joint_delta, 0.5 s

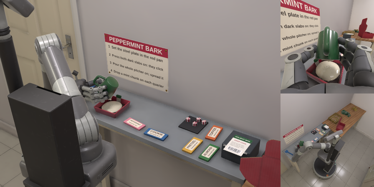R joints -60 50 -3 101 -113 135 -164, 477 214 125, 44 -90 7, -90 -44 -5, 66, tips 0 -44 176, 30 40 178, 0 46 178, -30 41 178. Torso joints 668. Camera -762 -854 1049, 71 49 -51, 55 -84 -5

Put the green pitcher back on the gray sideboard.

R608400611544587379581485t500525494i500489498m500483498r500487498
